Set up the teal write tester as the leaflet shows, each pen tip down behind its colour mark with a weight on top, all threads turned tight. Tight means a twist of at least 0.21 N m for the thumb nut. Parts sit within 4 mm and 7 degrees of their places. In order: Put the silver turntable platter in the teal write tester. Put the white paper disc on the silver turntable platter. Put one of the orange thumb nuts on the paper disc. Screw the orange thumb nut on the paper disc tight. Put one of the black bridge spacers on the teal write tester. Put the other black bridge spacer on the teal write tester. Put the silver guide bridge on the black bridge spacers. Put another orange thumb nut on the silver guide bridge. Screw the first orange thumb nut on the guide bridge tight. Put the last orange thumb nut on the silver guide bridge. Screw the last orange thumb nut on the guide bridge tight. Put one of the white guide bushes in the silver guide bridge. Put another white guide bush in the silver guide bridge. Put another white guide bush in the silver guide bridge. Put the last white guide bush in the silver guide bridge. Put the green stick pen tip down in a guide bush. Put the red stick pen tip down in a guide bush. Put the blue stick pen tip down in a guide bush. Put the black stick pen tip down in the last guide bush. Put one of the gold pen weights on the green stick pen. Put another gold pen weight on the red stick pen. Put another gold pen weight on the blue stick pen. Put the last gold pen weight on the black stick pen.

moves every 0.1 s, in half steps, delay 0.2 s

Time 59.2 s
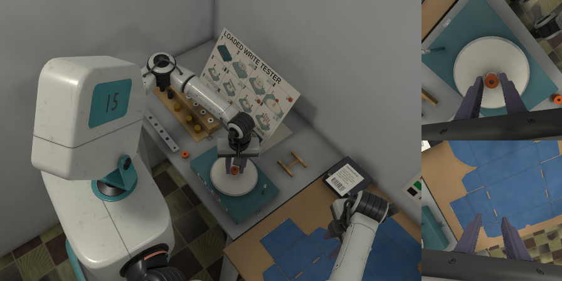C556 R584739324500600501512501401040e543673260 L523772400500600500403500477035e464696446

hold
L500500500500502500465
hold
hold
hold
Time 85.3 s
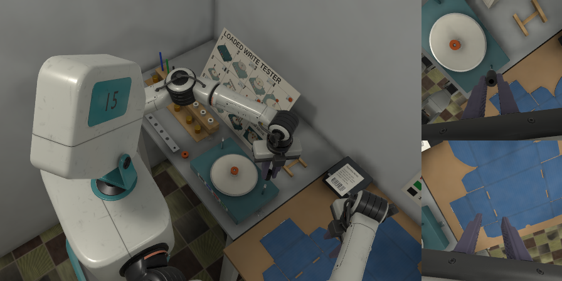C556 R584739324500600501512501401040e543673260 L548748383501600500599499511020e481685418

L501542494
L501544494
L500542498
L500552500
L500564500
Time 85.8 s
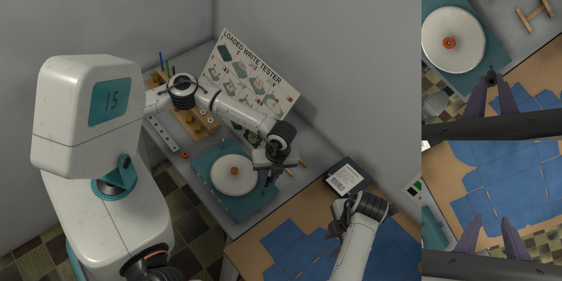C556 R584739324500600501512501401040e543673260 L548759381501600501599499511020e482690418

L500566500
L500556500
L500536500
L500518500
hold
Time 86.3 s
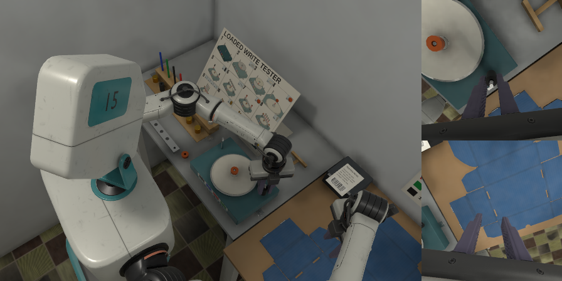C556 R584739324500600501512501401040e543673260 L548774382501600501599499511020e482698418

hold
L500500500500500500516
hold
hold
hold
hold
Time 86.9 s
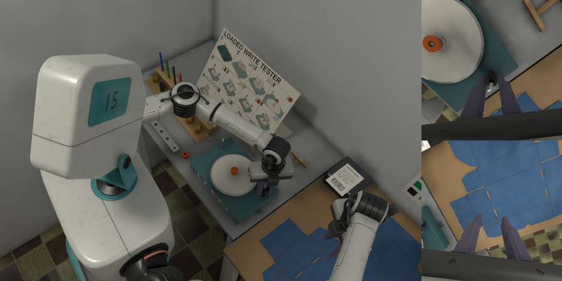C556 R584739324500600501512501401040e543673260 L548774381501600501599499511036e482698418

hold
L500490500
L500474500
L500450500500496500500
L500430500500492500500
L497414503500482502500
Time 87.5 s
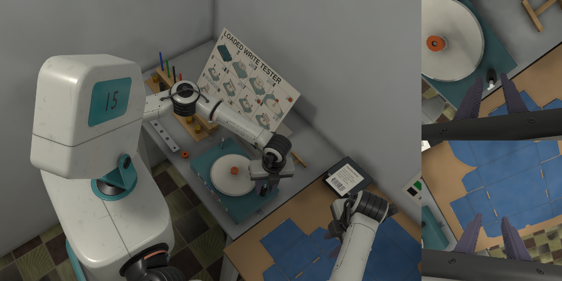C556 R584739324500600501512501401040e543673260 L548768381501600501599499512036e482695419

L491410510500472502500
L477426530500464500500
L462452551500462500500
L447476570500464500500
L439492580500464502500
